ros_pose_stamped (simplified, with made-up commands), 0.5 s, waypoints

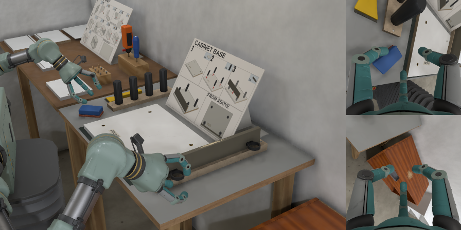R 503 -358 207, 71 28 -64, 62 -69 38, 46, tips 0 -31 147, 26 16 146, -26 15 146. L 376 471 93, 60 -29 -74, 69 -29 67, 73, tips 0 44 146, 39 -22 147, -39 -22 146. Base. Camera 270 -1214 858, 22 86 -47, 96 -27 -3
right_pose: {position: {x: 0.5026, y: -0.3581, z: 0.2073}, orientation: {x: 0.816, y: 0.395, z: 0.421, w: 0.030}}
right_gripper: {position: 0.0457}
right_thumb: {thumb_x: 0.0000, thumb_y: -0.0314, thumb_z: 0.1467}
right_index: {index_x: 0.0262, index_y: 0.0156, index_z: 0.1463}
right_middle: {middle_x: -0.0263, middle_y: 0.0154, middle_z: 0.1463}
left_pose: {position: {x: 0.3762, y: 0.4708, z: 0.0933}, orientation: {x: 0.781, y: 0.513, z: 0.183, w: 0.307}}
left_gripper: {position: 0.0733}
left_thumb: {thumb_x: 0.0000, thumb_y: 0.0445, thumb_z: 0.1464}
left_index: {index_x: 0.0387, index_y: -0.0223, index_z: 0.1466}
left_middle: {middle_x: -0.0389, middle_y: -0.0223, middle_z: 0.1465}
base: {forward: 0.0000, left: 0.0000, turn_left: 0.000}

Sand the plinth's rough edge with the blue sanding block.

right_pose: {position: {x: 0.5026, y: -0.3582, z: 0.2072}, orientation: {x: 0.816, y: 0.395, z: 0.421, w: 0.030}}
right_gripper: {position: 0.0460}
right_index: {index_x: 0.0265, index_y: 0.0159, index_z: 0.1464}
right_middle: {middle_x: -0.0266, middle_y: 0.0157, middle_z: 0.1464}
left_pose: {position: {x: 0.3725, y: 0.4676, z: 0.0469}, orientation: {x: 0.790, y: 0.491, z: 0.195, w: 0.312}}
left_gripper: {position: 0.0740}
left_thumb: {thumb_x: 0.0000, thumb_y: 0.0447, thumb_z: 0.1464}
left_index: {index_x: 0.0394, index_y: -0.0225, index_z: 0.1466}
left_middle: {middle_x: -0.0392, middle_y: -0.0224, middle_z: 0.1465}
base: {forward: -0.0001, left: 0.0001, turn_left: 0.000}
